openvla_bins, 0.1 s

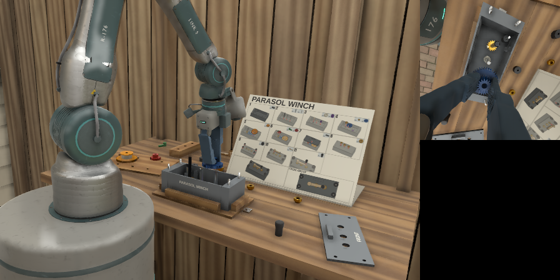R 13 50 1071, 2 93 36, 47 -33 82, 21. Base. Camera 465, 4 -96 -27

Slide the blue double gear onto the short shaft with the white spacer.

122 128 132 128 128 128 47 128 128 128
